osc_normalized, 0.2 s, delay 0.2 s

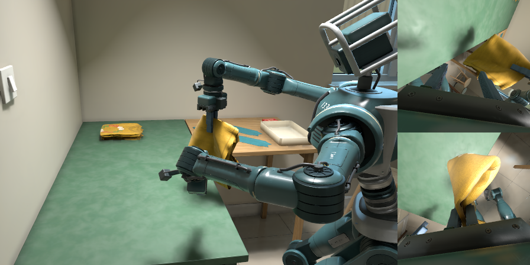R 474 104 256, 0 0 -100, -17 -99 0, 10. L 400 311 170, 23 -76 -61, 24 -56 79, 70. Base. Camera 13 1096 616, 43 -84 -33, -88 -47 3

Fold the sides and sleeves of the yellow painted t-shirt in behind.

[-0.008, -0.002, 0.007, 0.000, 0.000, 0.058, 0.87, 0.000, 0.000, 0.000, 0.000, 0.000, 0.000, -0.27, 0.000, 0.000, 0.000]
